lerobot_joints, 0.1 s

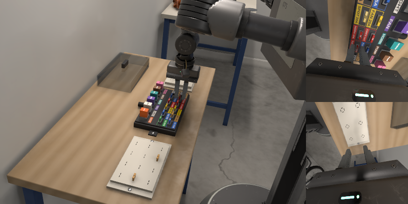R joints 123 53 -122 136 -73 10 95, 384 -338 152, 0 0 -100, 96 -27 0, 38. L joints 98 -11 -110 95 -67 6 90, 425 -58 49, 0 0 -100, 96 -26 0, 16. Torso joints 712. Camera 551 938 639, -2 -85 -53, -100 -1 7
{"right_j1.pos": 122.9, "right_j2.pos": 52.6, "right_j3.pos": -122.0, "right_j4.pos": 136.4, "right_j5.pos": -72.8, "right_j6.pos": 9.7, "right_j7.pos": 95.1, "right_grip.pos": 34, "left_j1.pos": 98.3, "left_j2.pos": -10.6, "left_j3.pos": -110.4, "left_j4.pos": 95.0, "left_j5.pos": -67.5, "left_j6.pos": 6.1, "left_j7.pos": 90.1, "left_grip.pos": 14, "t1.pos": 712.2}

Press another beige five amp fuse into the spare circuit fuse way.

{"right_j1.pos": 122.8, "right_j2.pos": 52.5, "right_j3.pos": -122.1, "right_j4.pos": 136.4, "right_j5.pos": -72.8, "right_j6.pos": 9.7, "right_j7.pos": 95.2, "right_grip.pos": 34, "left_j1.pos": 99.7, "left_j2.pos": -9.5, "left_j3.pos": -109.2, "left_j4.pos": 96.4, "left_j5.pos": -68.2, "left_j6.pos": 7.0, "left_j7.pos": 90.4, "left_grip.pos": 14, "t1.pos": 712.3}
